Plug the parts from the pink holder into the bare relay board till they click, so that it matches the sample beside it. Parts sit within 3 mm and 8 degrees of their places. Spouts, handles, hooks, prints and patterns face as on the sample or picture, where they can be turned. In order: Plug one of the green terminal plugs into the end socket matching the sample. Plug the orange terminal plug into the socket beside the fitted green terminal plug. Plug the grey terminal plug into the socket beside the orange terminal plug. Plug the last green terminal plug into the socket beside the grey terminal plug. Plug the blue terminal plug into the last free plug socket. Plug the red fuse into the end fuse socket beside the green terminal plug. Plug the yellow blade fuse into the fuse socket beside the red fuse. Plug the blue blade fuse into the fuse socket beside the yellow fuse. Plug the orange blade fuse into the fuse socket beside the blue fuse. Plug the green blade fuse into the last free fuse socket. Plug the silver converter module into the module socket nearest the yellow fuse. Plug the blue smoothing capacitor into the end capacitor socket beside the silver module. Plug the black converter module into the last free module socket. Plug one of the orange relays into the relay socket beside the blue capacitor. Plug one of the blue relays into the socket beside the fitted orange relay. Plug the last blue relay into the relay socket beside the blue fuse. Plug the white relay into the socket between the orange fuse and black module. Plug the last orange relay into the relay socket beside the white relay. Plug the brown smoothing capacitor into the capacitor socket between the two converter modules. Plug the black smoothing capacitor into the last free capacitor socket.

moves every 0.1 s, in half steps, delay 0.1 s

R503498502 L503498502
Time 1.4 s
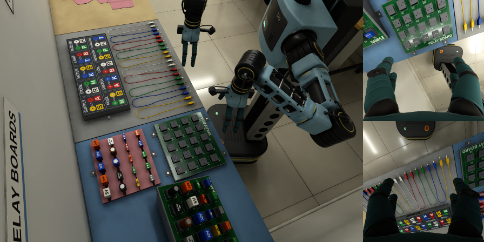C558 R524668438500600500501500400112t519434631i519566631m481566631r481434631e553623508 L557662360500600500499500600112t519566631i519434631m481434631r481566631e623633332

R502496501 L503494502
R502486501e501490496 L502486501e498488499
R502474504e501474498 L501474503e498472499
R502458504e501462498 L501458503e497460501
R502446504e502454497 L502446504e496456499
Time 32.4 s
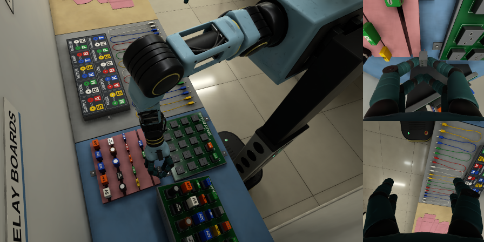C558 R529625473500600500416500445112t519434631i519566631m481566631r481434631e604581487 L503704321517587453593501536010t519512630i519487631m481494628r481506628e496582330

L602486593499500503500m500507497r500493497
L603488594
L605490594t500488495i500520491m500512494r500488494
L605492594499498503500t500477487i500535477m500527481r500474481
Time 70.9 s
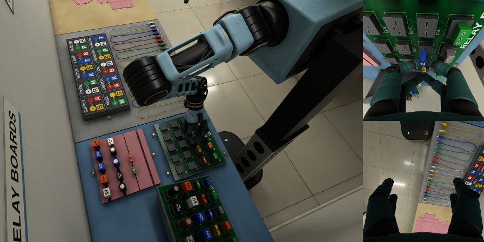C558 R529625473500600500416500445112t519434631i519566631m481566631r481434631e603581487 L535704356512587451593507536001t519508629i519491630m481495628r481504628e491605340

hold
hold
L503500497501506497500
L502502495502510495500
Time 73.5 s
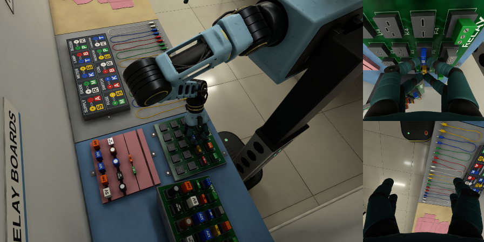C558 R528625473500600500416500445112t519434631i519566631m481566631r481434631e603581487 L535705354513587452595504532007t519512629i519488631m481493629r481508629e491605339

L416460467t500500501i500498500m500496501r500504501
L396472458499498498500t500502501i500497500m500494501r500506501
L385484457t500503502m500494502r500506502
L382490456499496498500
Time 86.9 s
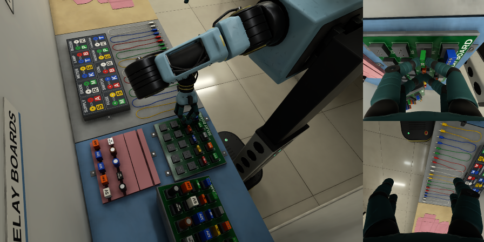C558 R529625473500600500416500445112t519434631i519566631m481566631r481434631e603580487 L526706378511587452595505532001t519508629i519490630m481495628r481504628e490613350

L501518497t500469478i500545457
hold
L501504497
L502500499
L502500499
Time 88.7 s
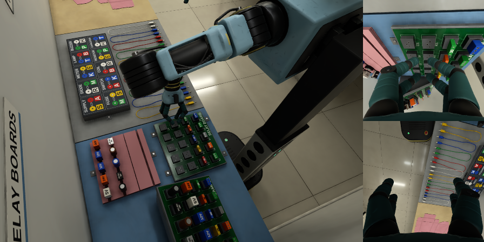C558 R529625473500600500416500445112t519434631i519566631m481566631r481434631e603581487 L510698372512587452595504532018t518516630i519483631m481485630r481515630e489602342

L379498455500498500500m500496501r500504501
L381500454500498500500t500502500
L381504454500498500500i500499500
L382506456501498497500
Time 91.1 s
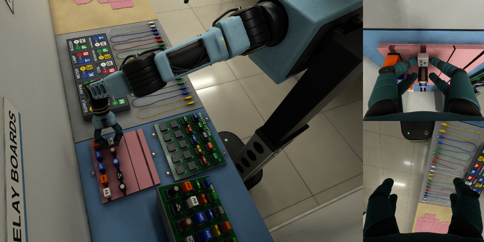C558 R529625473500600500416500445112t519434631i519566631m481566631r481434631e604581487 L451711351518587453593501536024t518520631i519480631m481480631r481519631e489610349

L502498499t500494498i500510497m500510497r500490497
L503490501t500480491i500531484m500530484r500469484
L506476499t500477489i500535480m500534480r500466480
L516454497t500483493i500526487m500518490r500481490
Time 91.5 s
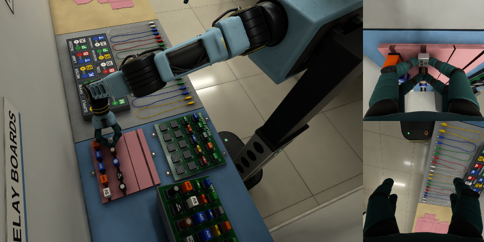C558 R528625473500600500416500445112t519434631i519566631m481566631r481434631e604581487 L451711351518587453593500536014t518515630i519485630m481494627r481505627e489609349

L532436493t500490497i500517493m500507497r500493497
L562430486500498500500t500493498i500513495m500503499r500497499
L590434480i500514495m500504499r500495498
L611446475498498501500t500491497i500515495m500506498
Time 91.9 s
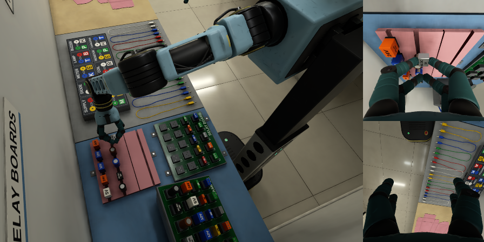C558 R529625473500600500416500445112t519434631i519566631m481566631r481434631e604581487 L457701349517587453593501536015t518516630i519485630m481494627r481506628e489600342

L622458474r500494497
L626470473i500515494m500506497
L628478474500500500500i500514494r500495497e525448467
L629488471t500493498i500512496m500503499r500497499e526460469
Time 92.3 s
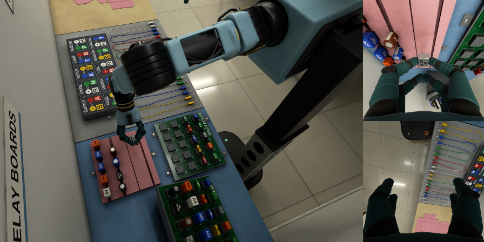C558 R529625473501600500416500445112t519434631i519566631m481566631r481434631e604581487 L477694345516587453593502536015t518516630i519485631m481494628r481506628e493586333

L632494472500498500500t500490496i500516493m500507496r500493496e521470478
L631504470t500479490i500532482m500522486r500477486
L628514472498498501500t500468480i500545464m500535470r500464469
L618532474t500467478i500547460m500536467r500463466
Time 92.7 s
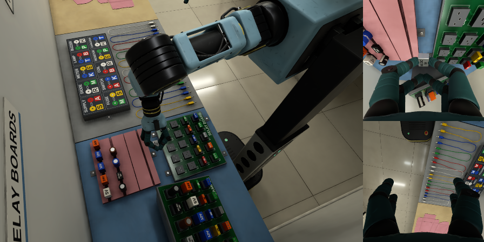C558 R529625473500600500416500445112t519434631i519566631m481566631r481434631e604580487 L500693340515587453593503536014t518515630i519485631m481495627r481505627e497580328

L602550479t500469481i500545464m500534471r500466470
L571558482t500473485i500542470m500531476r500470476
L539554485t500470482i500545464m500534471r500466471
L517534490t500467479i500548458m500537466r500463465
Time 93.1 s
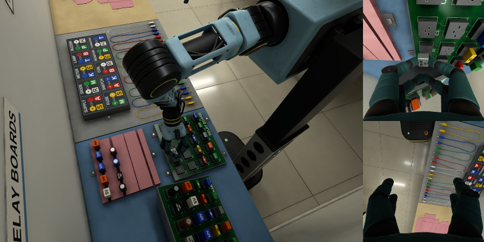C558 R529625473500600500416500445112t519434631i519566631m481566631r481434631e603580487 L515702336515586452593504536013t518514629i519485631m481495627r481504627e495585330

L507516495
Lt500469481i500546462m500535469r500465469
Lt500474486i500541470m500530477r500470477
Lt500479490i500535478m500523484r500477484
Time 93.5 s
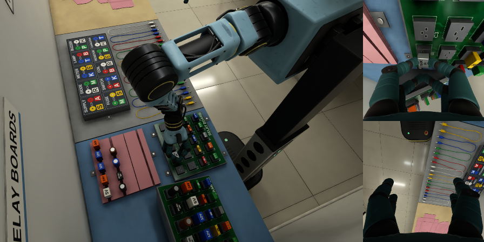C558 R529625473500600500416500445112t519434631i519566631m481566631r481434631e604580487 L516705335515586452593504537013t518514629i519485631m481495627r481504627e494589332

Lt501484494i500528486m500516491r500484491
L502500499499502503500t501485494i500527486m500515491
L504502498498504505500
L507506495
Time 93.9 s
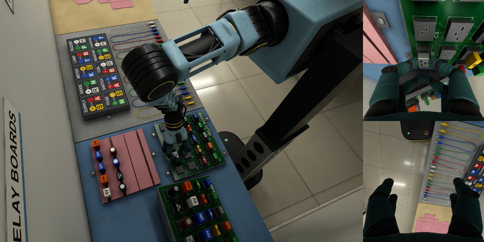C558 R529625473500600500416500445112t519434631i519566631m481566631r481434631e603580487 L516705335515586452593504536014t519515630i519485631m481495627r481505628e494589332

L506506493
L504508494
L502510495t499482492i500529484m500518489r500482489
L502514495t499479490i500533480m500522485r500477485
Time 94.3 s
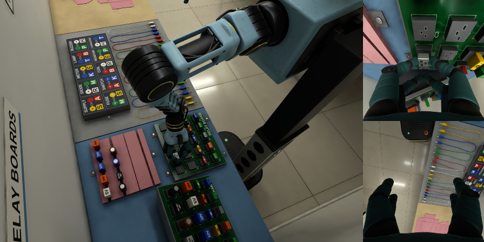C558 R529625474500600500416500445112t519434631i519566631m481566631r481434631e604580487 L517707335513586451594506535014t519515630i519485631m481495627r481505628e494590332

L500518496t500476487i500537475m500527481r500473480
L499522494t500473485i500541470m500531476r500469475
L499524494t501470482i500545464m500534471r500466470
L500522491t501467479i500547459m500537466r500463465
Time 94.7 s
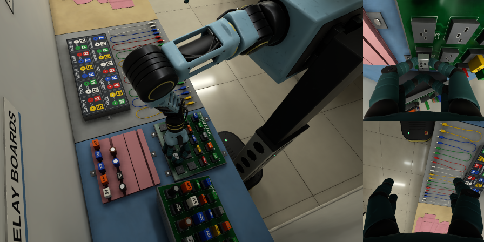C558 R529625474500600500416500445112t519434631i519566631m481566631r481434631e603580487 L517708335513587452593506535013t518514629i519485630m481495627r481505627e493591333

L499516494
L500508496
L499502498
L502500499
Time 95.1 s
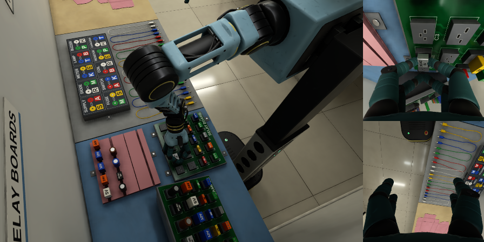C558 R529625474500600500416500445112t519434631i519566631m481566631r481434631e603580487 L517708335513587452594506535012t518513628i519485630m481496627r481505627e493592333

hold
hold
L502502499
hold
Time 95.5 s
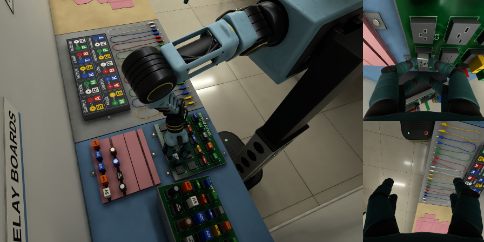C558 R529625473500600500416500445112t519434631i519566631m481566631r481434631e603580487 L517708335513586451594506535012t519513629i519485630m481496627r481505627e493592333

Lt500475486i500540472m500530476r500469476
L502500499t500491497i500516494m500512494r500488494
L502496499t500501500i500499500m500499500r500501500
L502484499t500503500i500497500m500497500r500503500
L497470497t500503500i500497500m500497500r500503500
L469462494
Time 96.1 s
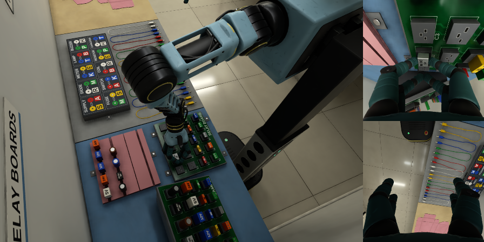C558 R528625473500600500416500445112t519434631i519566631m481566631r481434631e603580487 L517708335513586451594506535018t519516629i519482631m481493628r481507628e493591333

L437462491t500504500i500496500m500493501r500507501
L405470487499500498500t500503501i500496500m500489502r500511502
L388478484501500497500t500504501m500488502r500512502
L381484483t500503501i500498500m500491502r500509502
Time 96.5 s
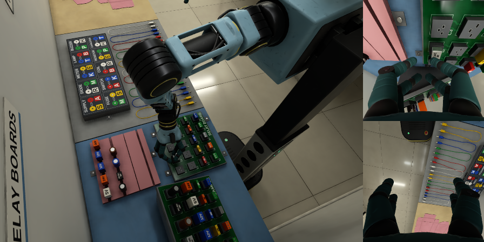C558 R529625473500600500416500445112t519434631i519566631m481566631r481434631e604580487 L507701333513586451594506535025t519520629i519479631m481487629r481513629e495584330

L378488482501498497500t500502501m500494502r500506501
L378490482t500502501i500499500m500496501
L379492484501500497500
L381496483502500499500
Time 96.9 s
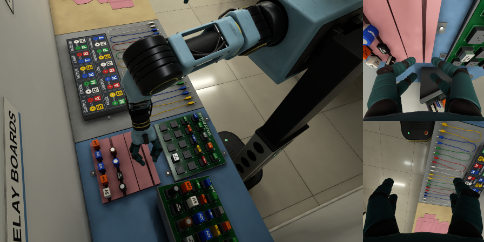C558 R528625473500600500416500445112t519434631i519566631m481566631r481434631e604580487 L486699330516586452593503536030t519523631i519477631m481478631r481522631e495582330

L385500483504500498500
L404508486r500501500
L430512490502500499500
L461510495
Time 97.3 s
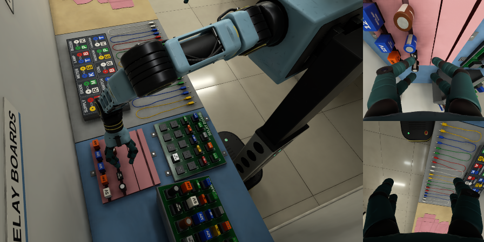C558 R529625473500600500416500445112t519434631i519566631m481566631r481434631e604580487 L465699327518587453593501537031t519524631i519477631m481477631r481523631e493588333

hold
L499500498
hold
L504500498
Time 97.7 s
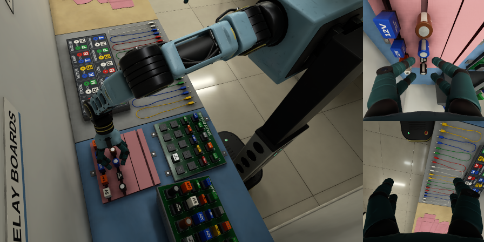C558 R529625473500600500416500445112t519434631i519566631m481566631r481434631e604580487 L460701327518587454593500537031t519524631i519477631m481477631r481523631e492591334

L504502498500500500500
L502512499
L502522499
L502526499
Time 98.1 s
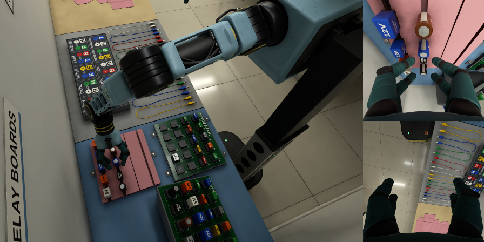C558 R529625473500600500416500445112t519434631i519566631m481566631r481434631e604580487 L460702327518587454593500537031t519524631i519477631m481477631r481523631e492591335

L502524499
L503516501
L503510501
hold
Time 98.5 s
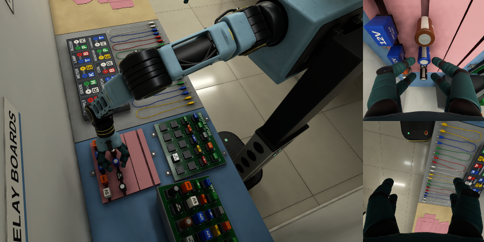C558 R529625473500600500416500445112t519434631i519566631m481566631r481434631e604580487 L460706327518587454593500537031t519524631i519477631m481477631r481523631e491595336

Lt500495500i500505500m500504500r500496500
L504496498
L504494498m500504500
L502486499t500496499i500505499m500505499r500495499
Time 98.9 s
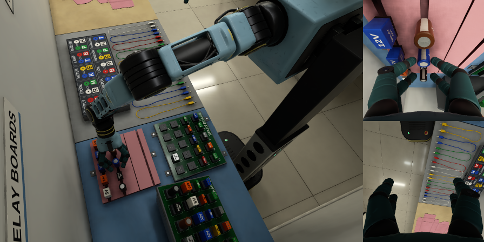C558 R529625473500600500416500445112t519434631i519566631m481566631r481434631e604580487 L460707327518587454593500537024t519520631i519480631m481479631r481521631e491596337

L506476499t500487495i500520492m500520493r500481493
L526468499t500478490i500533483m500531484r500469484
L554466498i500532483
L586470497t500482493i500527487m500512493r500487494
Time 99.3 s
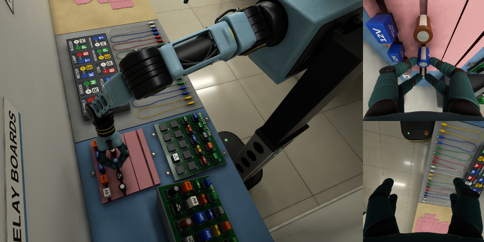C558 R528625473500600500416500445112t519434631i519566631m481566631r481434631e604580487 L461704327518587454593501536019t519517630i519482631m481495626r481506626e492592335

L608474496t500487496i500521492m500506498r500494498e523452468
L620480495t500490497i500517494m500502500r500498500e526454469
L625484495t500492498i500513496m500499501r500501501e523458477
L627486494500498500500t500494499i500510497m500496502r500504502
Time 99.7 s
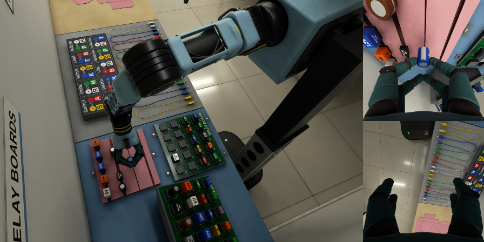C558 R529625473500600500416500445112t519434631i519566631m481566631r481434631e604581487 L477699326517587453593501536019t519517630i519482631m481494627r481506627e496583330

L627488494t500492498i500513495m500499500r500501500
L627490494t500484494i500525489m500512494r500488494
L627494494t500476488i500536479m500523485r500477485
L622498494498500501500m500521487r500479487
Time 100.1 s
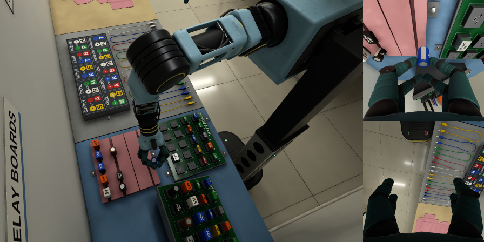C558 R529625473500600500416500445112t519434631i519566631m481566631r481434631e603581487 L499697325516587453593502536019t519517631i519482631m481494627r481507627e498577328

L614504496t500477489i500535480r500480488
L586516492t500478490i500535481m500519488r500481489
L557524490
L529520492
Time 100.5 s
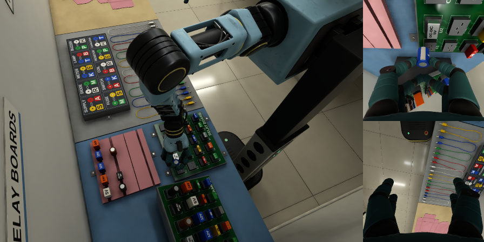C558 R529625473500600500416500445112t519434631i519566631m481566631r481434631e603581487 L518698324516587453593503536018t519516630i519482631m481495626r481505626e498578328

L513510494
hold
hold
Lt500479490i500534481m500518489r500482489
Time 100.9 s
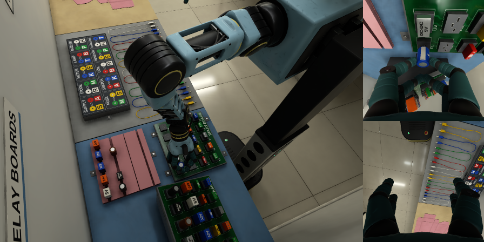C558 R528625473500600500416500445112t519434631i519566631m481566631r481434631e603581487 L521700323516587453593502536018t519516630i519482631m481495626r481505626e497581329

Lt500479491i500534482
L502502499
L502502499502500499500
L503504497
L505506496
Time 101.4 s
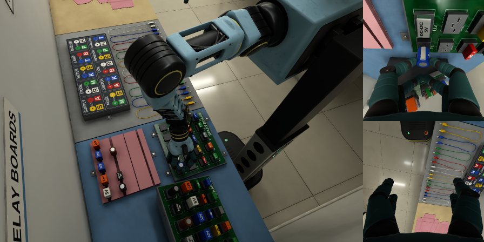C558 R529625473500600500416500445112t519434631i519566631m481566631r481434631e603581487 L521701323516587453593502536018t519516630i519482631m481495626r481505626e497581329

L505508496
L503510497i500533482m500517490r500483490
L501512497
L501514497
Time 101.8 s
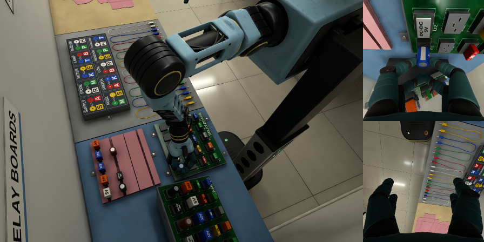C558 R529625473500600500416500445112t519434631i519566631m481566631r481434631e603581487 L521702323517587453593502536018t519516630i519482631m481495626r481505626e496582329

L501516497
L500518496
hold
hold
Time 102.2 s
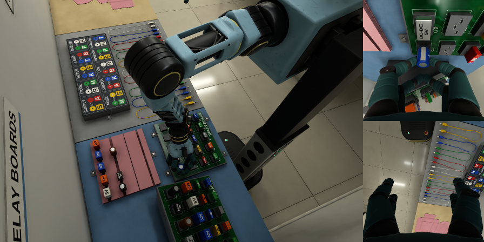C558 R529625474500600500416500445112t519434631i519566631m481566631r481434631e603581487 L521704322517587454593501536018t519516630i519482631m481495626r481505626e496584330

L501504497i500534481m500518489r500482489
L502500499
hold
hold
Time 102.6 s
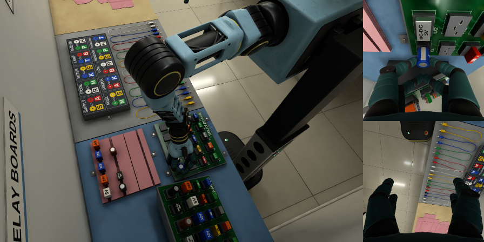C558 R529625474500600500416500445112t519434631i519566631m481566631r481434631e603581486 L521704323517587454593502536018t519516630i519482631m481495626r481505626e496584330

hold
hold
L502500499t500489496i500518493m500510495r500491495
L502496499t500501500i500501500m500499500r500499500
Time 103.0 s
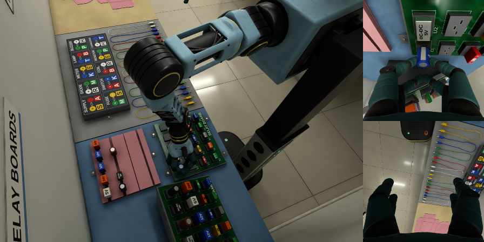C558 R529625473500600500416500445112t519434631i519566631m481566631r481434631e603581487 L521704323517587454593502536018t519516630i519482631m481495626r481505626e496584330

L502482499t500502500i500498500m500498500r500502500
L497466499t500504500i500496500m500496500r500504500
L470454496t500505500i500494500m500491502r500510502e521450484
L437454491t500501500i500499500m500493502r500507502
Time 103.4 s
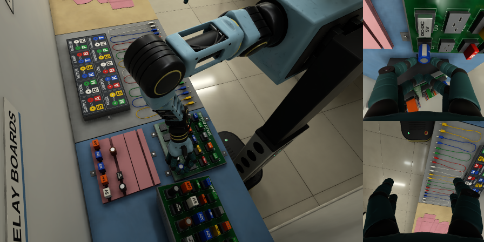C558 R528625473500600500416500445112t519434631i519566631m481566631r481434631e603581487 L521700323517587453593501536025t519521631i519479631m481491627r481508627e497581329

L404468486t500498500i500502500m500493503r500507503
L385484483m500495502r500505502
L375500483m500495502r500505502
L371508485500500500500
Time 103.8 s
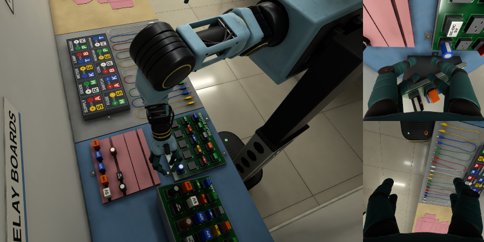C558 R529625473500600500416500445112t519434631i519566631m481566631r481434631e603581487 L504695320517587453593501536024t519520631i519480631m481484630r481517630e500573327

L373514484
L375520485
L377528484500500500500m500499500
L384536486
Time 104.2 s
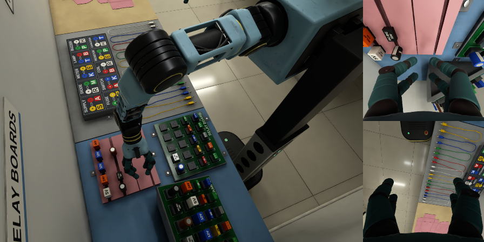C558 R529625473500600500416500445112t519434631i519566631m481566631r481434631e604581487 L481698318518587454593501537023t519520631i519480631m481481631r481519631e497578329

L409544488
L438544493
L470532496
hold
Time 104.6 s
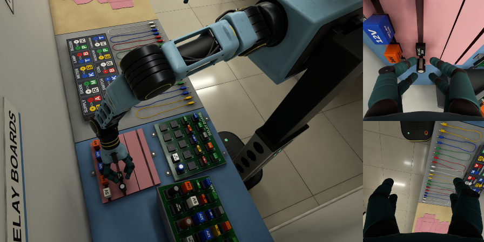C558 R528625473500600500416500445112t519434631i519566631m481566631r481434631e604581487 L465705316519587454593500537023t519519631i519480631m481480631r481519631e493590333

hold
hold
hold
hold
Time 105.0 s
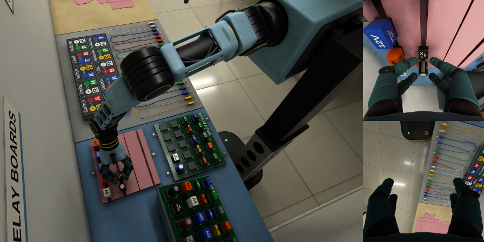C558 R529625473500600500416500445112t519434631i519566631m481566631r481434631e604581487 L465707316518587453593501537023t519519631i519480631m481480631r481519631e493592334

hold
L502510499
L502520499
L502524499
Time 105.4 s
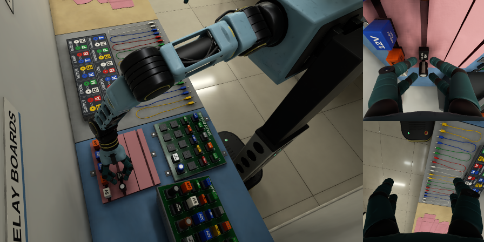C558 R529625473500600500416500445112t519434631i519566631m481566631r481434631e604581487 L464708316518587453593501537023t519519631i519480631m481480631r481519631e492593334

L503522501
L503514501500500500500
L504508500
L504502498
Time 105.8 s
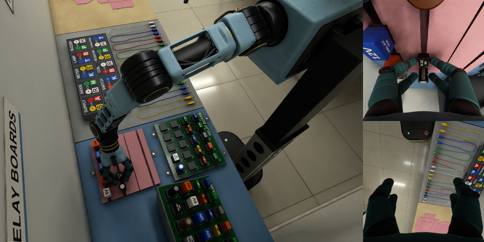C558 R529625473500600500416500445112t519434631i519566631m481566631r481434631e604581487 L464711316518587453593500537023t519520631i519480631m481480631r481519631e492596336

Lt500496500i500504500m500504500r500496500
Lt500487495i500521492m500521492r500480492
L502498499t500474487i500540476m500539477r500462477
L502488499t500471483i500543469m500540470r500460470
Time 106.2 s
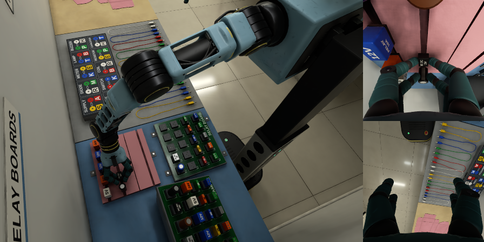C558 R529625473500600500416500445112t519434631i519566631m481566631r481434631e604581487 L464712316518587453593501537015t519515630i519484630m481491628r481509628e492597336

L505476502t500476487i500537476m500525482r500475482
L513450510t500481492i500531483m500519489r500481489
L528432523t500487495i500523489m500511495r500488495
L550424548t500491497i500518493m500506498r500494498
